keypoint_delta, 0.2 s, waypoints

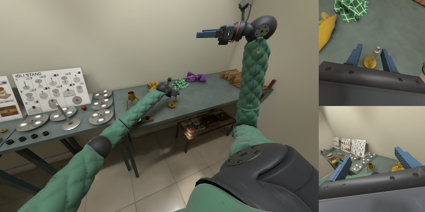R 197 32 591, -88 7 47, 47 -3 88, 110. L 137 458 788, 57 50 65, 75 0 -66, 48. Camera 539, 0 61 79, 100 0 0

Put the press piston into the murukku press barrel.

R500500500500500500500499500 L500502501
